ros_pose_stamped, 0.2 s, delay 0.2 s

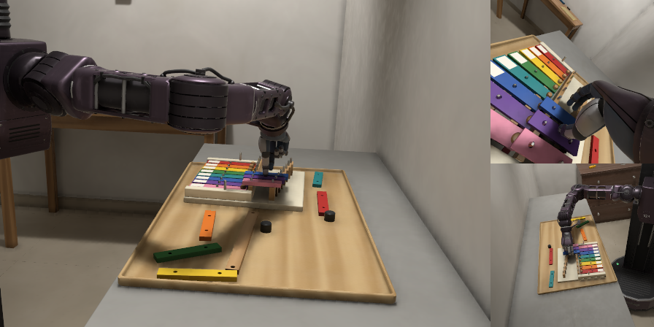R 442 -398 72, 1 1 -100, 90 44 1, 35, tips 13 15 104, 20 63 105, 5 62 105, -8 34 54, -18 33 47. Base. Camera -532 -981 401, 80 53 -27, 56 -83 4
pose: {position: {x: 0.4422, y: -0.3976, z: 0.0720}, orientation: {x: 0.530, y: 0.848, z: 0.007, w: 0.001}}
gripper: {position: 0.0348}
thumb: {thumb_x: 0.0126, thumb_y: 0.0149, thumb_z: 0.1042}
index: {index_x: 0.0198, index_y: 0.0625, index_z: 0.1054}
middle: {middle_x: 0.0049, middle_y: 0.0621, middle_z: 0.1050}
ring: {ring_x: -0.0081, ring_y: 0.0340, ring_z: 0.0539}
little: {little_x: -0.0180, little_y: 0.0334, little_z: 0.0472}
base: {forward: 0.0000, left: 0.0000, turn_left: 0.000}

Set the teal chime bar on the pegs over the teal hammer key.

pose: {position: {x: 0.4569, y: -0.4009, z: 0.0944}, orientation: {x: 0.587, y: 0.810, z: 0.006, w: -0.001}}
gripper: {position: 0.0323}
thumb: {thumb_x: 0.0125, thumb_y: 0.0166, thumb_z: 0.1044}
index: {index_x: 0.0197, index_y: 0.0623, index_z: 0.1053}
middle: {middle_x: 0.0049, middle_y: 0.0618, middle_z: 0.1052}
ring: {ring_x: -0.0082, ring_y: 0.0341, ring_z: 0.0547}
little: {little_x: -0.0181, little_y: 0.0329, little_z: 0.0496}
base: {forward: -0.0001, left: 0.0000, turn_left: 0.000}
